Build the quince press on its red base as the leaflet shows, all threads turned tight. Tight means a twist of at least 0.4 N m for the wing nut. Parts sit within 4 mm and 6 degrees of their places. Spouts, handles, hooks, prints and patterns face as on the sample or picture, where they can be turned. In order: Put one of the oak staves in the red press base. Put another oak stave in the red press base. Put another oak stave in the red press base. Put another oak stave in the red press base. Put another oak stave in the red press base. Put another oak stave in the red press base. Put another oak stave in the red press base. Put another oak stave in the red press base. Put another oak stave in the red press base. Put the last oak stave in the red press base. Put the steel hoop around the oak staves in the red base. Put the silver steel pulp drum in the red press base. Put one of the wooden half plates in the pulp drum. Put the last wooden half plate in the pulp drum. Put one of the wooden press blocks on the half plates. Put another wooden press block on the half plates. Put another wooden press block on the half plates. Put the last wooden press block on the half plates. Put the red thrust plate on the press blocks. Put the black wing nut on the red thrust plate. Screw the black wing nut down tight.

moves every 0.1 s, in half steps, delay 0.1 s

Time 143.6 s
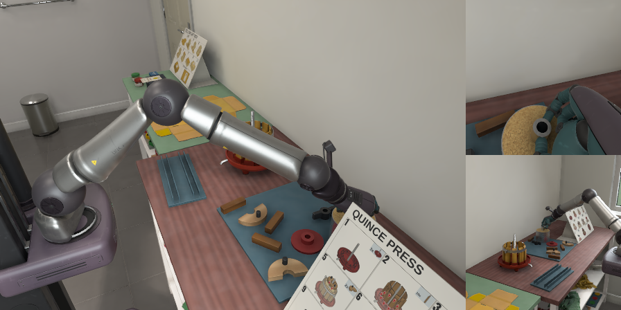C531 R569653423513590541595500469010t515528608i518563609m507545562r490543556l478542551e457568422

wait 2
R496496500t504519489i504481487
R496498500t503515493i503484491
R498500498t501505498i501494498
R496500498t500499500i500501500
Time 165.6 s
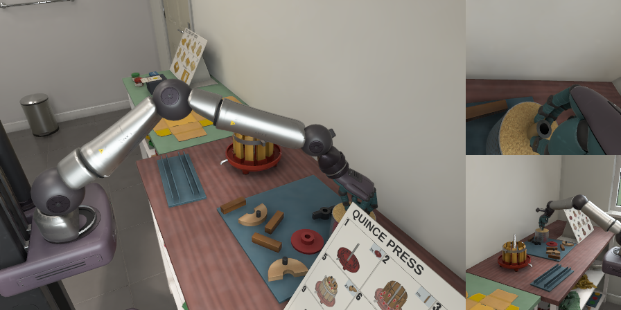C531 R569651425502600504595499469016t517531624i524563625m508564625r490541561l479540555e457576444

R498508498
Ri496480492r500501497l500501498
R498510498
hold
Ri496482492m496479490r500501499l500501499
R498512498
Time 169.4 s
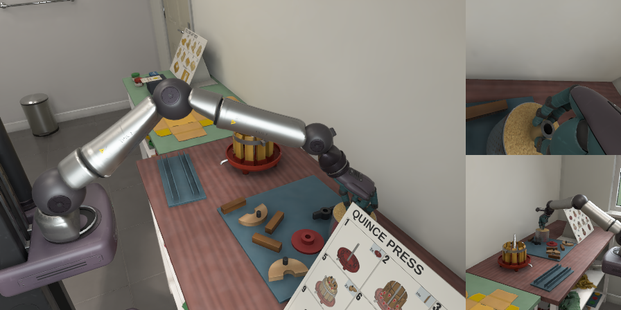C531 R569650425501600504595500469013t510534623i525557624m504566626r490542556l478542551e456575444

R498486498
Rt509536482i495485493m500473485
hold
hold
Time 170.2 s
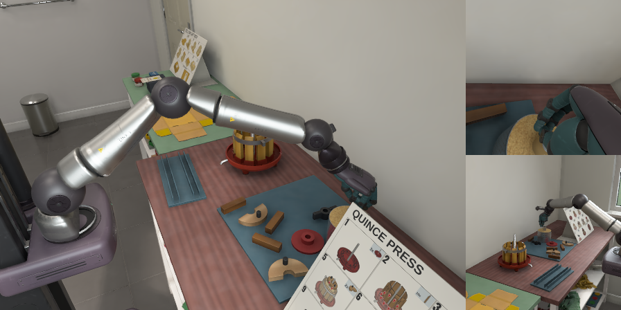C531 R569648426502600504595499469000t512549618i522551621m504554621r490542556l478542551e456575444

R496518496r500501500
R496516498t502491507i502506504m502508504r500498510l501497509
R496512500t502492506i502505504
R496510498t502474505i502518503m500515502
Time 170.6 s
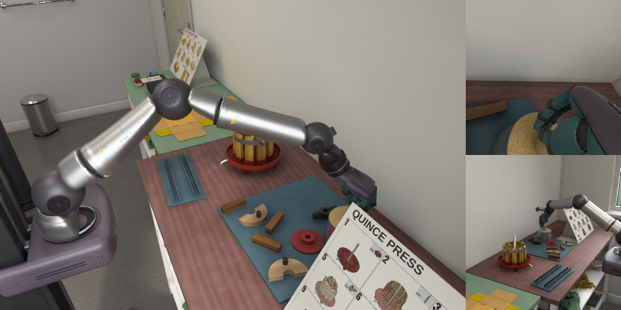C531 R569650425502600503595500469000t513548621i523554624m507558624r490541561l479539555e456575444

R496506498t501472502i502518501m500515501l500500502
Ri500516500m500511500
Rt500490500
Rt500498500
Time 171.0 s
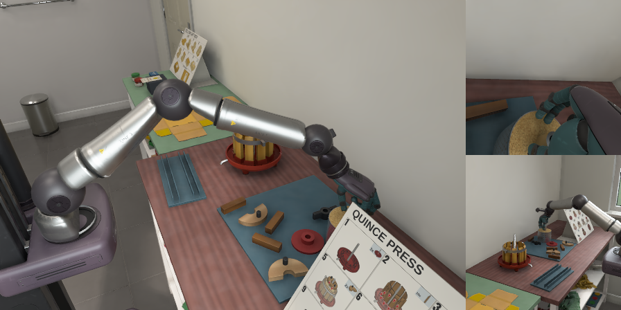C531 R569651425501600503595500469038t515520624i524573626m507574626r490540566l479539560e457576444

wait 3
R498494498
R498484498
R498476498
R498472500
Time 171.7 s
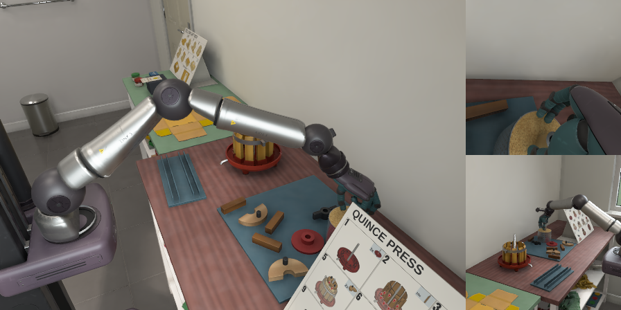C531 R569650425501600503595500469040t515519625i524575626m507574625r490540566l479539560e456576444

R498478500
hold
hold
hold
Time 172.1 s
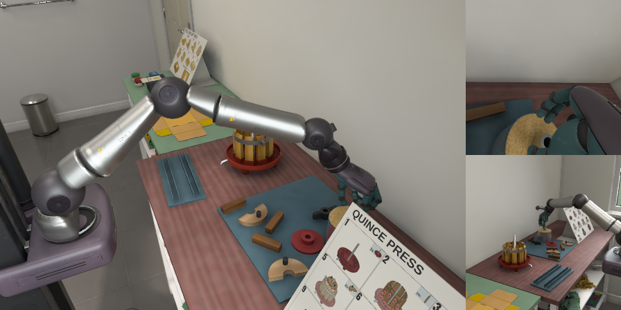C531 R569647425501600503595500469040t515519625i524575626m507574625r490540566l479539560e456574443

hold
Rt500499500i500501500
Rt500492501i499509501m499490495
Rt500481501i496520501m498478479
R498498498t500474499i494524499m499472461
Rt500476497i494521497m501481457
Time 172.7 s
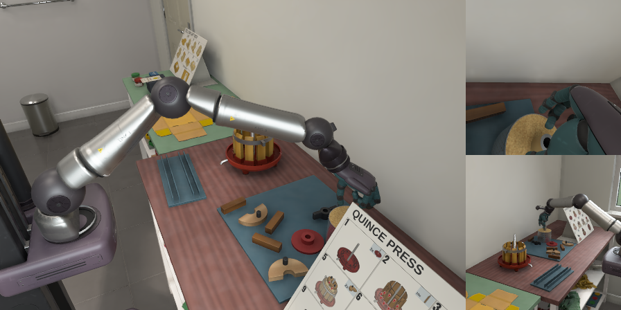C531 R569647425501600503595500469051t515507626i521589627m505557611r490540566l479539560e456574443

Ri495512497m501493473
hold
Rm500500496
hold
hold
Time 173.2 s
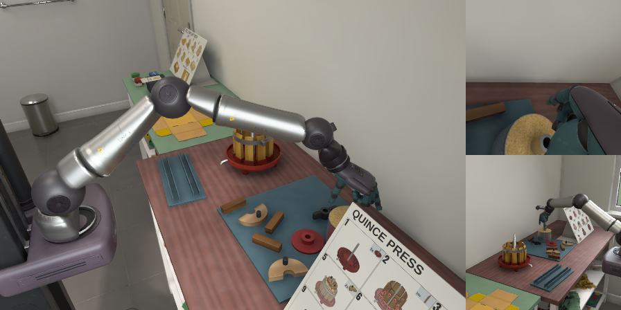C531 R569647425501600503595500469072t515488623i515606624m506544575r490540566l479539560e456574443

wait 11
Rt500515502i500491502
Rt500517500i500489502
Rt500516497i500487501
Rt500511490i500489494
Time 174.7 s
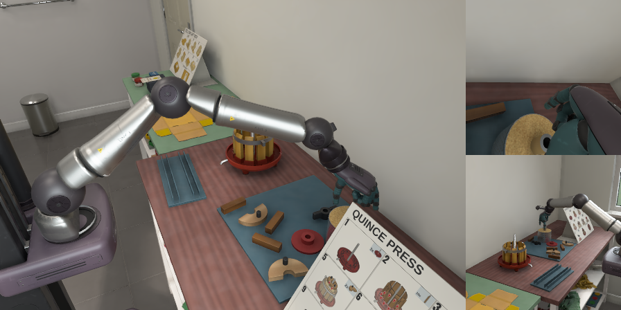C531 R569647425501600503595500469053t515502624i515596626m506544574r490540566l479539560e456574443

Rt501510485i500489489
Rt500508490i500490488
Rt500508500i501489495m500500498r500500499l500501499
Rt500501498i500497494m500499500r500499500l500501500
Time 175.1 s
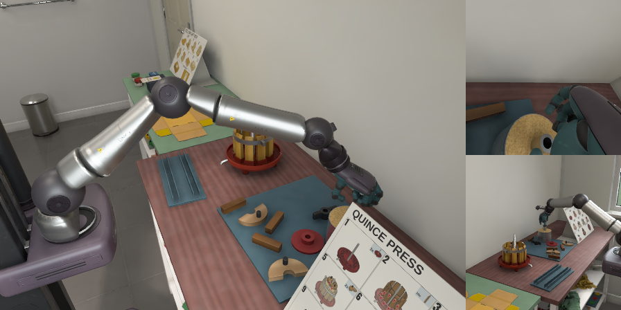C531 R569647425501600503595500469033t516514610i515581614m506544574r490540566l479539560e456574443

Rt500507496i500495499m500500499r500500499l500500499
Rt500497496i499505498m500500501r500500501l500500501
Rt499501500i500499499r500501500l501500500
Rt500496500i500503497r500500501
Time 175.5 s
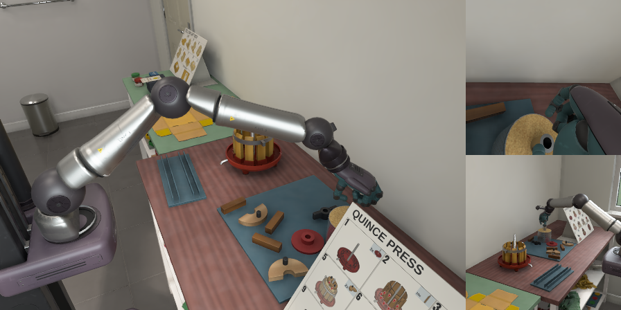C531 R569647425501600503595500469028t516517608i515578612m506544574r490540566l478539559e456574443

R498500498504500500500t500503499i500497500m500500499r500500499
R495504492514500495500t501499498i500502499m500500501r500499500e499492486
R491510485527500491500t501502498i501497498
R486516477545500486500t501502499i501498497m500500501r500500501
R483520473553500483500t501504499
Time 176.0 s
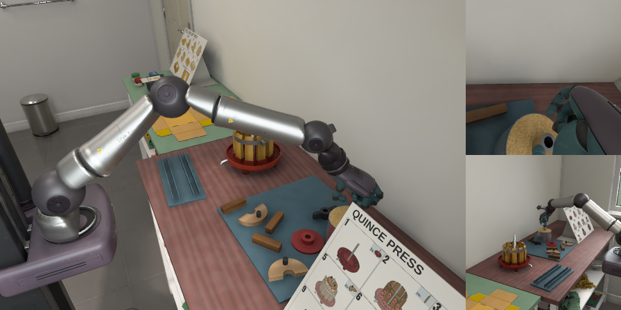C531 R568648425503599510595500469028t516517607i516578610m506544575r490540566l479539559e455573441

R486522475549500483500i500498499
R488524483535502489500t500505499i501493498m500500498r500500498l500500499
R493526493520500494500t500499500i500498500m500500499r499500500l500500501
R496526498508500497500t500502500i500496500l500500501
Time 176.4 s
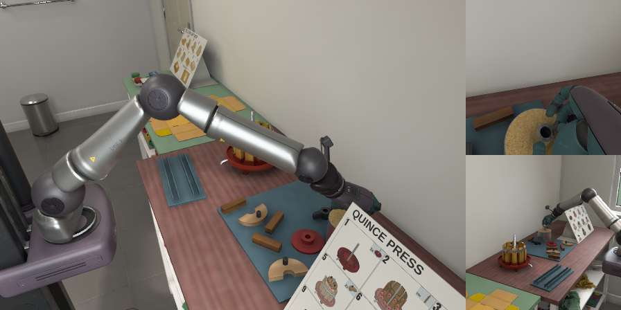C531 R567651422512592537595500469022t517521606i517573607m506544574r490540566l479539559e455566424

Ri500496501m500500501r500500501
R496510500
Rt501504500i501495500
Rt501504500i501495500
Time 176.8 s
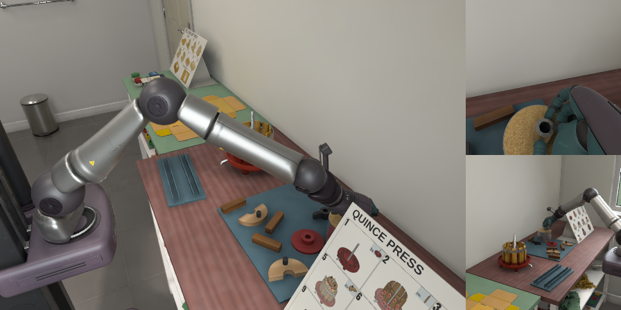C531 R566654421513591540595500469017t517523606i517568608m506544573r490540566l479539560e456567420

Ri501495500
Rt499498500i500495500
Rt500504499i500495498m500499500r500500499l500500499
R498500504500500500500t501512496i502489494m500500497r500500497l500500497
Rt502520492i503483490m500500497
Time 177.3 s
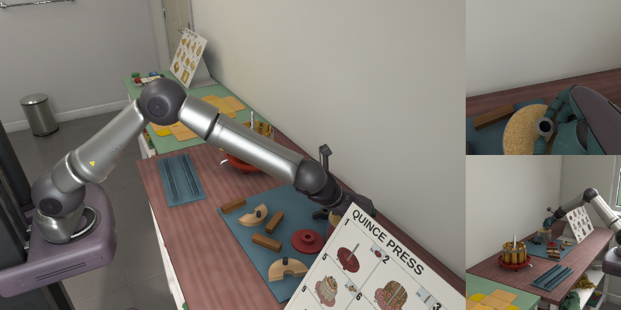C531 R566655421513591540595500469012t517526606i518563608m506543573r490540566l479539559e456567420

Rt502519491i503483489m500500497r500500497l501500497
R498500504t502521490i501480488m500500497r500500497l501501498
R498500504i494483489m500500497r500500497l501501498
R498502502t504520490i497481488m500500497r500500497l500500498
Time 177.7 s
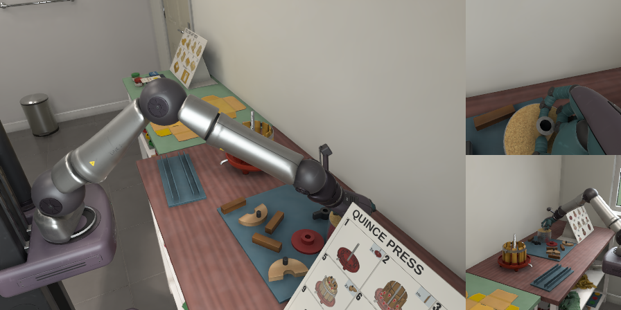C531 R566655422513591540595500469010t515528607i522563608m506544569r490540562l479540556e456567420

Rm500500497r500500497l500500498
R498508498
R496510498m500500497r500501497l500501498
hold
R496512498
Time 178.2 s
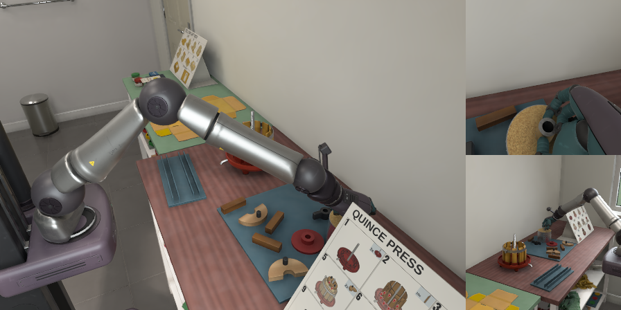C531 R566654422513591540595499470010t514529607i518564609m506544564r490540558l479541553e456567420

Rt508519489m500501499r499501499l500501499
R498514496
hold
R498514498t508519490r500502499l500500499
R498516498
hold
hold
R496518498
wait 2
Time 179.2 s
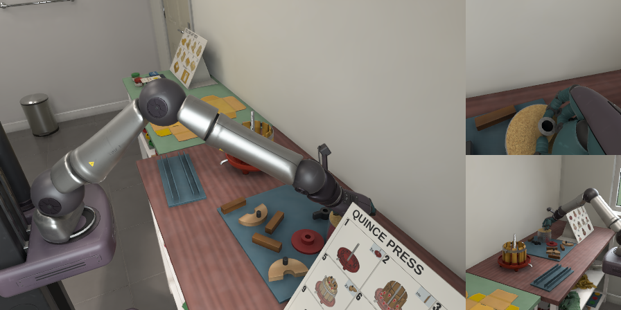C531 R566655422514591540595499470011t515528606i518564609m506545563r490543556l478542551e456567420

R498518498
R498520498
hold
hold
R498520500
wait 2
R498518500
R498514500
R498512500t507520492
R498508500
R498506500
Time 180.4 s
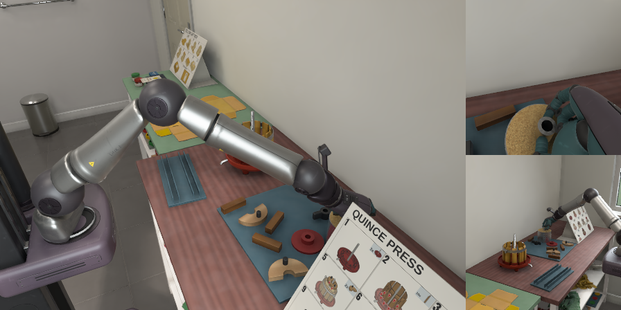C531 R566655422514591540595499470011t516528606i518564609m506545563r490543556l478542551e456567420

R496504500
R496500500
R496498500
hold
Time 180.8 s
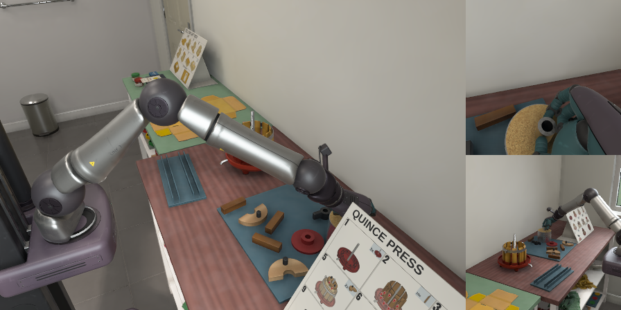C531 R566655422513591540595500470011t516528607i518564609m506545563r490543556l478542551e456567420

R496496500
hold
R498494500
R498492500
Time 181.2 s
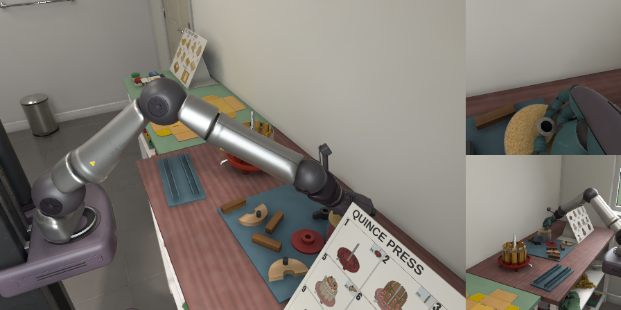C531 R566655422513591540595500470011t518528607i518563609m506545563r490543556l478542551e456567420

hold
R498490498
R498488498
hold
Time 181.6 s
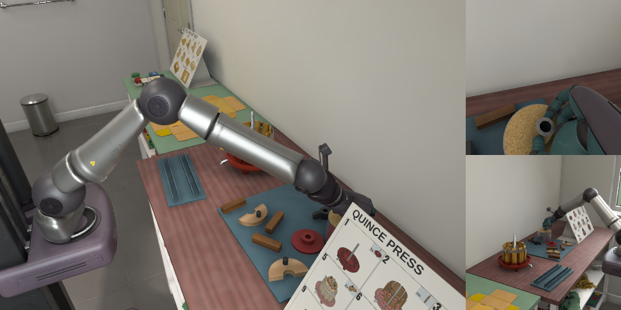C531 R566655422513591540595500469011t520527608i518563609m506545563r490543556l478542551e456567420

R498486498
R498484498
R498484498
Rt501521488
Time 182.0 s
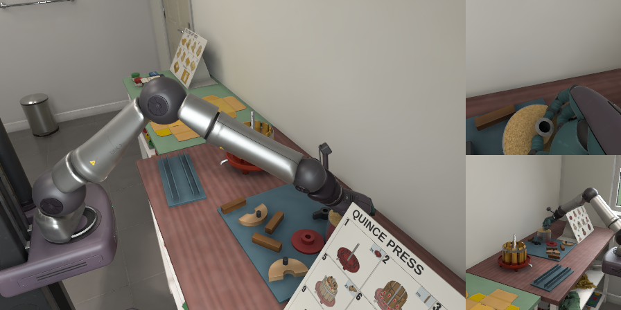C531 R566654422513591540595500469011t521528609i518562609m506545563r490543556l478542551e455566420

hold
hold
hold
R496486498
hold
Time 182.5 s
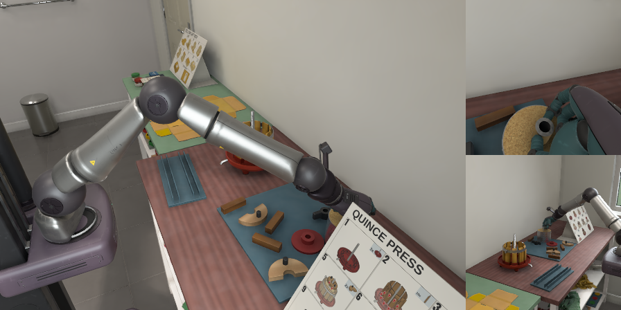C531 R566654422513591540595500469011t521528609i518562609m506545563r490543556l478542551e455566421

R496486498
hold
R498488498t499521488
R498486498
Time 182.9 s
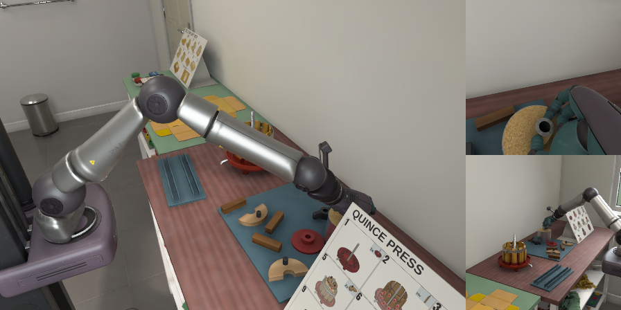C531 R566653422513591540595500469011t521528609i518562609m506545563r490543556l478542551e455566421

R498480498
R496480498
hold
hold
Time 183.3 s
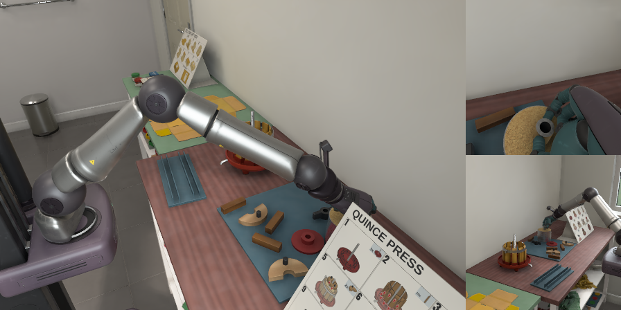C531 R567652422513591540595500469011t519528609i517563609m506545563r490543556l478542551e455566421

hold
R498488496
R498484496
R496478496
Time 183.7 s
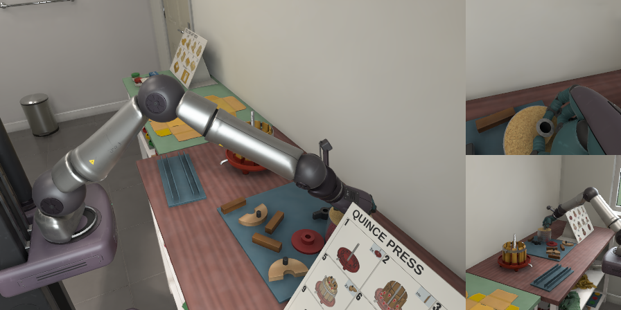C531 R566652422513591540595500469011t519528609i517563609m506545563r490543556l478542551e454565421

R496474498
R496472500
R496472498
R498472498
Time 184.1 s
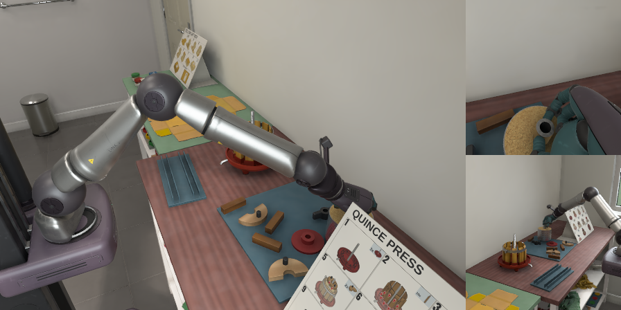C531 R566649422513591540595500469011t518528609i517563609m506545563r490543556l478542551e454564421

R496472498
R496476500
R496478500
hold
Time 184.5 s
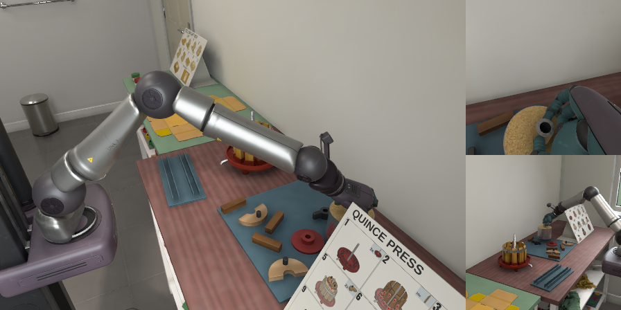C531 R566646422513591540595500469011t518528609i517563609m506545563r490543556l478542551e453563422

R498486498
hold
hold
R496486498
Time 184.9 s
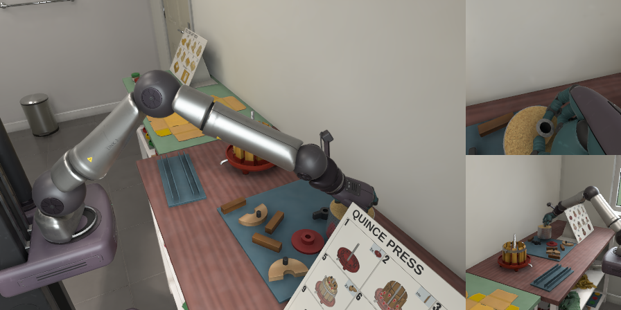C531 R566645422513591540595500469011t518528609i517563609m506545563r490543556l478542551e453563422

R496480498
R496470498
R496460500
R494450505
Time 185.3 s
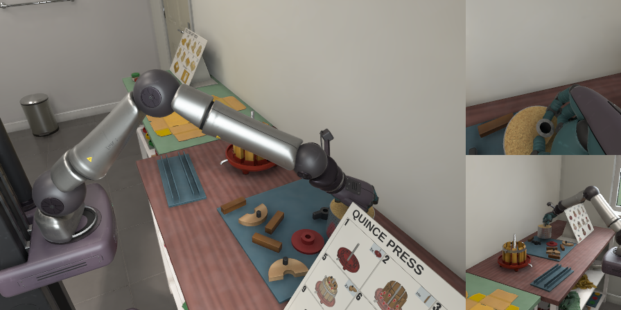C531 R566644422513591540595500469011t518528609i517563609m506545563r490543556l478542551e452563422

R491444513
R486438521
R479434532
R472434545t501520487i505480485
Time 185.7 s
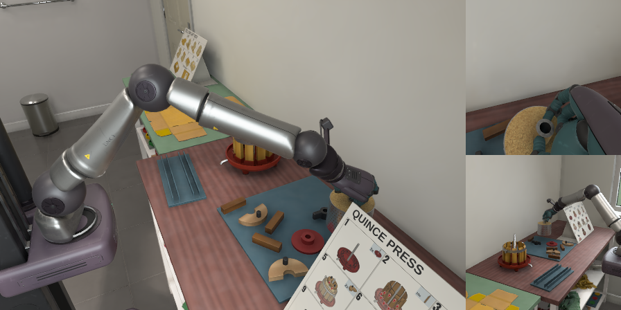C531 R566637424513591540595500469011t518528609i517563609m506545563r490543556l478542551e449560424

R467432555
R460434570e457470550
R455434581
R448434591
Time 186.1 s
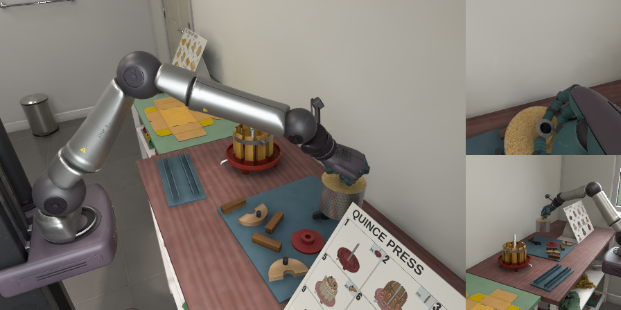C531 R561627433513591540595500469011t517528608i517563609m506545563r490543556l478542551e443554430

R445436600
R441438604
R440442608
R440446608
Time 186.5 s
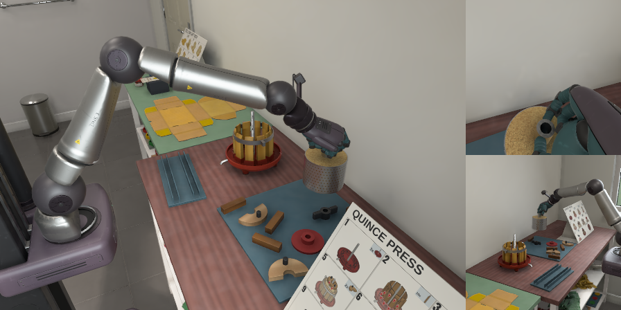C531 R552617450513591540595500469011t517528608i517563609m506545563r490543556l478542551e432549439

R440450610
R440450610
R440450610
R440452608e449500551
